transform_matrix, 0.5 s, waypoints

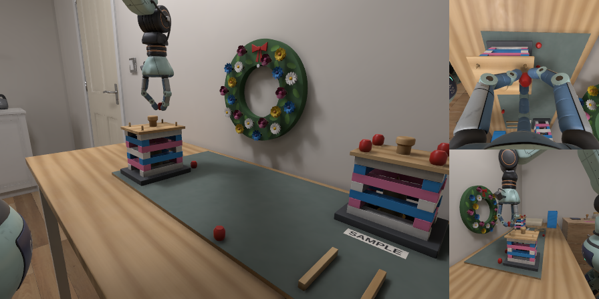R 458 204 214, 1 0 -100, 88 -48 1, 14, tips 0 -13 146, 14 8 146, -15 8 146. Base. Camera 53 -525 283, 67 70 -25, 73 -69 1
matrix: 0.480 0.877 0.013 0.458 0.877 -0.480 0.003 0.204 0.009 0.010 -1.000 0.214; gripper: 0.014; thumb: 0.000 -0.013 0.146; index: 0.014 0.008 0.146; middle: -0.015 0.008 0.146
base: 0.000 0.000 0.000

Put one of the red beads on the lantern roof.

matrix: 0.480 0.877 -0.005 0.461 0.877 -0.480 -0.030 0.204 -0.029 0.010 -1.000 0.188; gripper: 0.000; thumb: 0.000 -0.005 0.141; index: 0.001 0.003 0.139; middle: -0.001 0.002 0.138
